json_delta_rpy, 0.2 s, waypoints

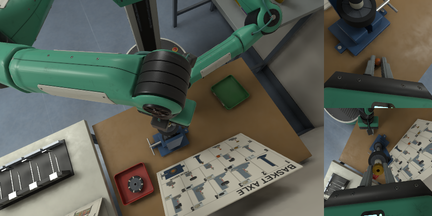R 653 -103 379, 0 -1 -100, 63 77 -1, 28. L 555 -75 18, 36 -41 -84, -76 -65 0, 17. Base. Camera 757 -125 812, -30 4 -95, 34 94 -7

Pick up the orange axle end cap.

{"right": {"position": {"x": -0.1, "y": 0.5, "z": -1.9}, "grip": 0.17}, "left": {"position": {"x": 0.0, "y": 0.0, "z": 0.2}, "grip": 0.08}}
